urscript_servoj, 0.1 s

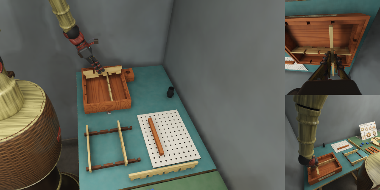R joints -66 28 38 92 110 -30 124, 375 467 976, 49 -4 -87, -10 99 -11, 8. Torso joints 410. Base. Camera 432 -581 1743, 15 72 -68, 99 -14 8
servoj([-1.1589, 0.4867, 0.6705, 1.6097, 1.9196, -0.5171, 2.1577])
rq_move(239)
set_torso([0.410])
set_base([0.000, 0.000, 0.0000])

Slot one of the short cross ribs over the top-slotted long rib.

servoj([-1.1627, 0.4898, 0.6811, 1.6044, 1.9085, -0.5158, 2.1750])
rq_move(255)
set_base([0.000, 0.000, 0.0004])
